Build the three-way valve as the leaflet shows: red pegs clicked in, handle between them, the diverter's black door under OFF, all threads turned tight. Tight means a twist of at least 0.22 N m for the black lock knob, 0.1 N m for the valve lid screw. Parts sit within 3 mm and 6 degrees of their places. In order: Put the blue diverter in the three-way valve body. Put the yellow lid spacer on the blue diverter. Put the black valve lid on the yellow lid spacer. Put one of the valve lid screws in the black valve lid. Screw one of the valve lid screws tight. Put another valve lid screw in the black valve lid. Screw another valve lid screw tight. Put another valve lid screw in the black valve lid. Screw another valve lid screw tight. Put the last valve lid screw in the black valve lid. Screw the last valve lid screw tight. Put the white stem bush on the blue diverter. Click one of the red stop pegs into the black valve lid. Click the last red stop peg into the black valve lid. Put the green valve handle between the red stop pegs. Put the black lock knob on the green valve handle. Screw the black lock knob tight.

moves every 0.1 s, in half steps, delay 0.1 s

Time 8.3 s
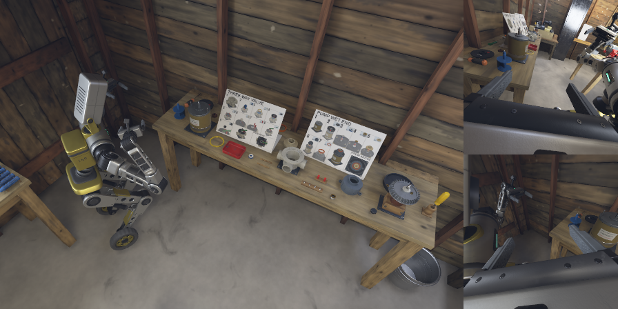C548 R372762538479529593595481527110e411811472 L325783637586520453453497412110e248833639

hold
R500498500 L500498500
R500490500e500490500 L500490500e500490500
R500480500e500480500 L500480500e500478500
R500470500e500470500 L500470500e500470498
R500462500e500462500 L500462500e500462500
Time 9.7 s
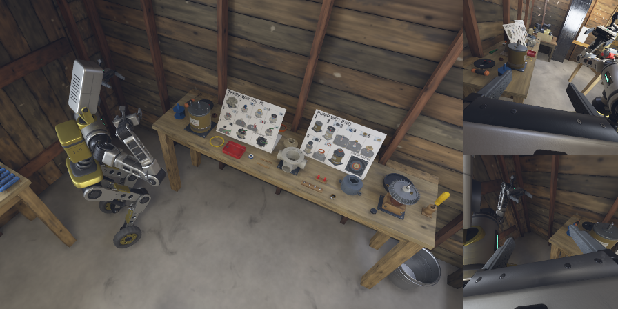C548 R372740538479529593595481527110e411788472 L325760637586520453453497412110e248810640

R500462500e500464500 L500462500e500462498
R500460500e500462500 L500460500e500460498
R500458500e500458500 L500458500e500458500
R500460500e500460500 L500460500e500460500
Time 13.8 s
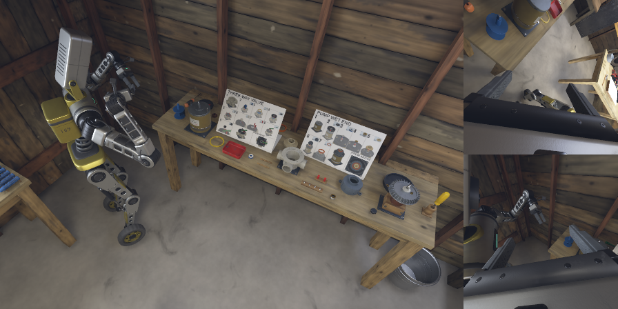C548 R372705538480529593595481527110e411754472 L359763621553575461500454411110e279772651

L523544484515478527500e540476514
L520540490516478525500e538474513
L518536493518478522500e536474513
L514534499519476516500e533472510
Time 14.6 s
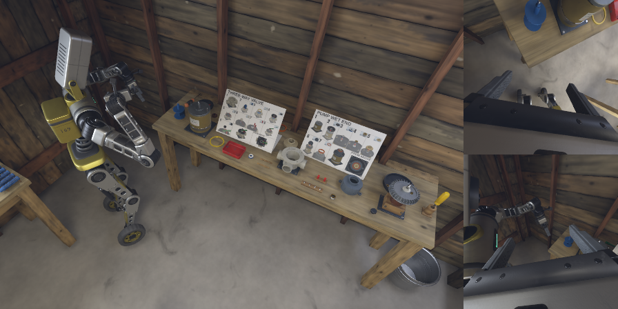C548 R372705538479529593595481527110e411754472 L366778620537593501541484410110e294760656

L506514511518484503500e519478506
L504512511516486503500e515480505
L502510511514486501500e511482504
L500506508510488500500e507482505
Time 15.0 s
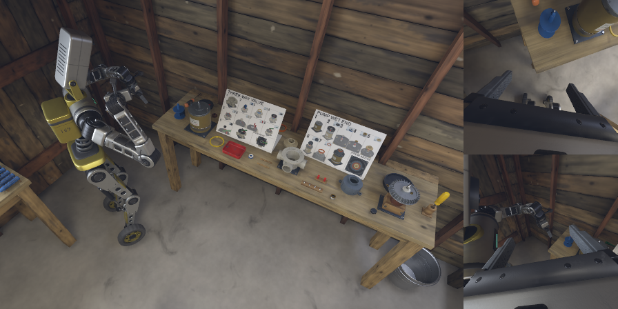C548 R372705538479529593595481527110e411754472 L367781622534593516552496414110e298756657

L501504506508492500500
L501502506506496499500
hold
hold
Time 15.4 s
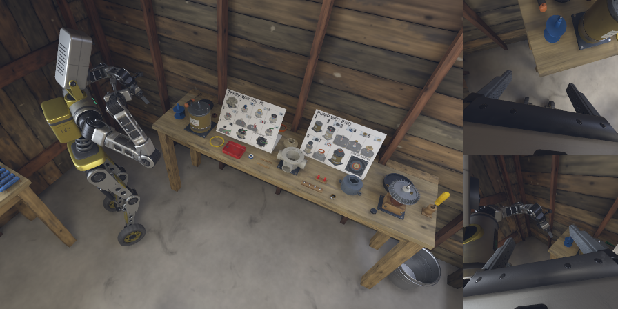C548 R372705538479529593595481527110e411754472 L367781623533592522555500416110e299755657

L504500503500500500460
L519502508500508500460
L540502516500520500460
L564502528500532500476
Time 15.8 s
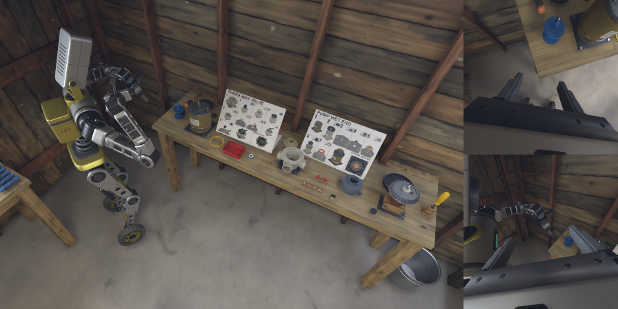C548 R372705538479529593595481527110e411754472 L371782625535592519549500413055e299754657

L585504536500542500500
L598510541500548500500
L604512544500552500500
L606516544500554498500
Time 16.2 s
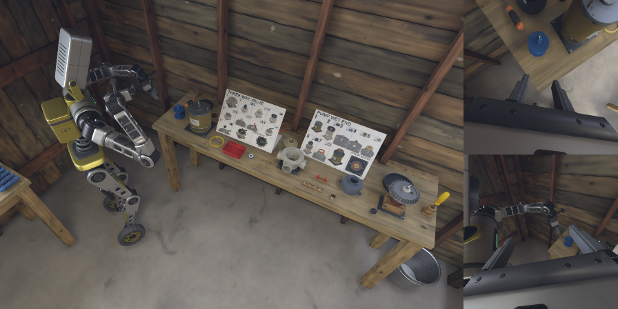C548 R372705538480529593595481527110e411754472 L392783634538592506517500401046e306753655

L604518544500554498500
L596524542500550498500
L588528539500546498500
L564536526500536498500
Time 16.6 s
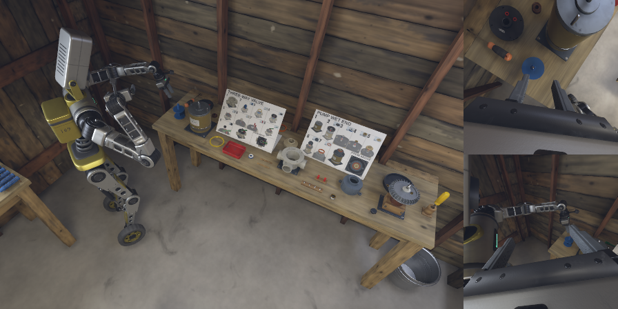C548 R372705538480529593595481527110e411754472 L413789643538592491479499402046e321751649

L538542515500526498500
L517540507502514498500
L506532503
L500518500
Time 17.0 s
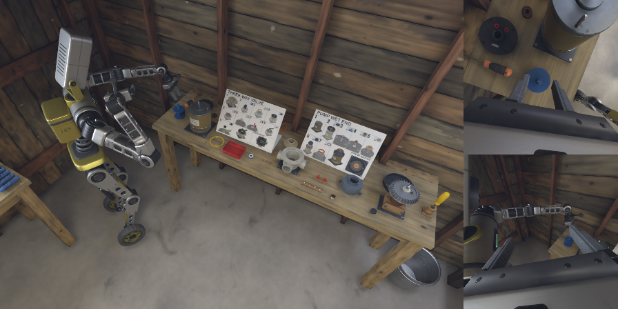C548 R372705538480529593595481527110e411754472 L418797645537592487467500406046e326753645

hold
L500500500
hold
hold
L498514500498500500500
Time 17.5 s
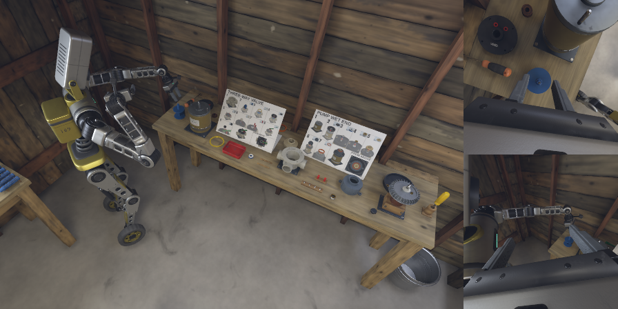C548 R372705538479529593595481527110e411754472 L418797645538592488467501406046e326753645

L496528499
L494538501
L496540501
L498542500
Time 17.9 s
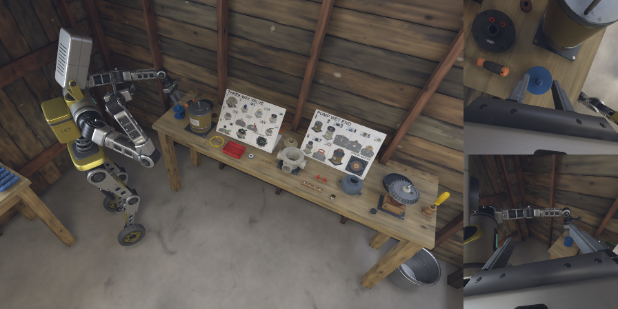C548 R372705538479529593595481527110e411754472 L417805645538592487467500405046e324756644

L500542498
L500542500
L500540500
L500530500
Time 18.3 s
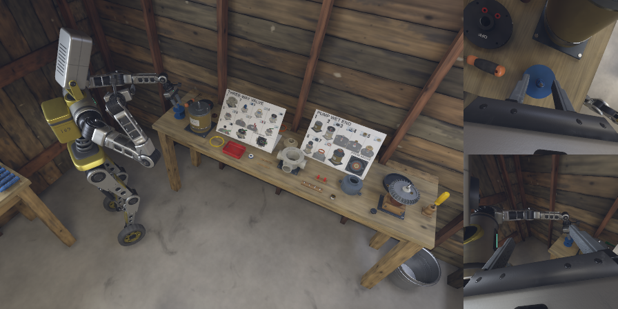C548 R372705538479529593595481527110e411754472 L417814645538592487467500406046e325760643

L500520500
hold
hold
L500500500500500500460
